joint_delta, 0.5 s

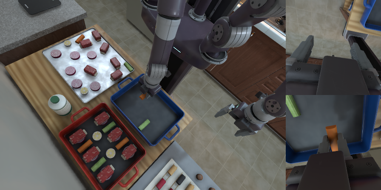R joints -47 39 32 85 -1 24 48, 335 102 105, 0 -2 -100, 0 -100 2, 23. L joints 59 13 22 120 0 24 -57, 216 446 231, 0 0 -100, 1 -100 0, 94. Torso joints 861. Base. Camera 638 256 774, -38 -21 -90, -72 67 15

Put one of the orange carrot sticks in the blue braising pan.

R377641446352512558608496 L499499500501501500500500 B500500500
